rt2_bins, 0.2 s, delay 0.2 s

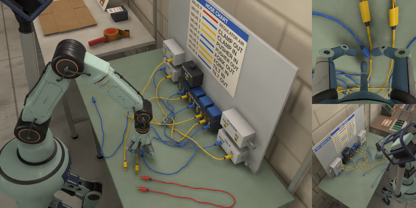R 393 6 19, -5 -2 -100, -74 67 3, 36, tips 0 -26 133, 22 13 133, -22 13 132. Base. Camera 447 -811 1105, 1 72 -70, 100 -2 0

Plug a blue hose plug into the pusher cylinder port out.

0 128 128 124 128 128 128 190 128 128 128 128 128 128 128 128 128 128 128 128
